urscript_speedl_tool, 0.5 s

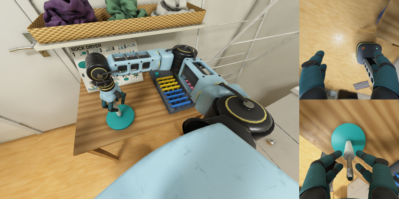R -162 413 269, -1 100 3, 47 -2 88, 31, tips 19 -24 131, 19 23 131, -19 23 131, -19 -23 131. L -483 333 -68, 0 100 0, 79 0 62, 112, tips 19 66 131, 19 -66 131, -19 -66 131, -19 66 131. Base. Head -38 54. Camera 570, 0 81 59, 100 0 0

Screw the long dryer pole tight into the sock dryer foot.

speedl(in_tool([0.010, 0.028, 0.001, 0.04, 0.04, -1.62]), a=5) # right
rq_move(184) # right
set_thumb([0.000, 0.000, 0.000]) # right
set_index([0.000, 0.000, 0.000]) # right
set_middle([0.000, 0.000, 0.000]) # right
set_ring([0.000, 0.000, 0.000]) # right
speedl(in_tool([0.000, 0.000, 0.000, 0.00, 0.00, 0.00]), a=5) # left
rq_move(0) # left
set_thumb([0.000, 0.000, 0.000]) # left
set_index([0.000, 0.000, 0.000]) # left
set_middle([0.000, 0.000, 0.000]) # left
set_ring([0.000, 0.000, 0.000]) # left
set_base([0.000, 0.000, 0.000])
set_head([0.00, 0.00])
